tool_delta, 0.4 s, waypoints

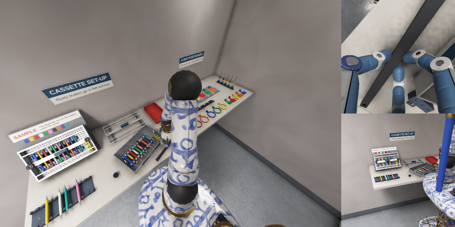R -14 717 423, 3 100 -2, -83 3 55, 18, tips 0 -20 146, 13 9 145, -13 9 145. Base. Camera 733, 0 71 71, 100 0 0

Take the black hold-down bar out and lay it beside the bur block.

R500500500499500500520t500492500i511505501m490505501 B500500500
